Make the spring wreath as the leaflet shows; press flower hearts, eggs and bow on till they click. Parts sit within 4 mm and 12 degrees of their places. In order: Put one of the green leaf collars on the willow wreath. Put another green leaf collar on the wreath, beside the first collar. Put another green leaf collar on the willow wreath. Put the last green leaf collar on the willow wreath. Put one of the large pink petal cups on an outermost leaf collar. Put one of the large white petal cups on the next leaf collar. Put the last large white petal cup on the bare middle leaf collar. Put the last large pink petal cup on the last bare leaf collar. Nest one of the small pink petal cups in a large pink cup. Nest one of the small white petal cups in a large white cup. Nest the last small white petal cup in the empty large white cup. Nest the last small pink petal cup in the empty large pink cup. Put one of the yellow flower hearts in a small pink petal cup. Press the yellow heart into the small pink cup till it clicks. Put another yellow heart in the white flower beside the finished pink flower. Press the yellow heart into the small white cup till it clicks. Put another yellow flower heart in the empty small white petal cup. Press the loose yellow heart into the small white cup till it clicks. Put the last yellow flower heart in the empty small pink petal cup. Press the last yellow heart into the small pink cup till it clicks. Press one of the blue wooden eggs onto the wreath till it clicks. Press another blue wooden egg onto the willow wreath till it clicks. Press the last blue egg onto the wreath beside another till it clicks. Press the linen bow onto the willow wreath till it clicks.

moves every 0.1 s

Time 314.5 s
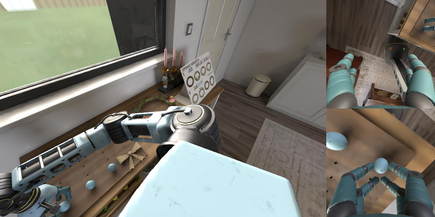C545 R406637259500600500476500403029t518479632i519524631m481507631r481490631e464584308 L405575186500600500539500592112t519566631i519434631m481434631r481566631e434545121 E433545

Rr500505500
Rr500505500
Rt500507497i500490497m500491495r500508496
Rt500513495i500482494m500482490r500515491
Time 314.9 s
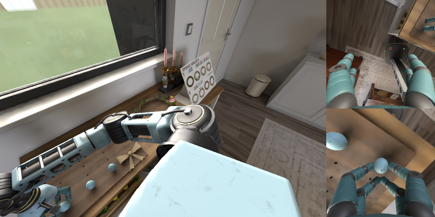C545 R406637259500600500476500403027t518479631i519523631m481506632r481493632e464584308 L405575186500600500539500592112t519566631i519434631m481434631r481566631e434545121 E433545

Rt500517494i500476491m500476486r500521487
Rt500515495m500478487
R502496500t500514495
R501490500
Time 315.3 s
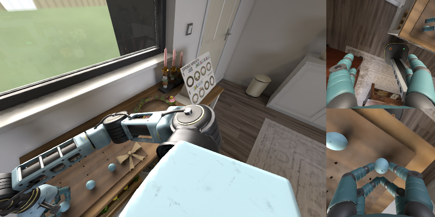C545 R406637258500600500476500403023t518482630i519522631m481504631r481493630e464584308 L405575186500600500539500592112t519566631i519434631m481434631r481566631e434545121 E433545

R501479500i500476490
R501468500
R502463500
R501465501
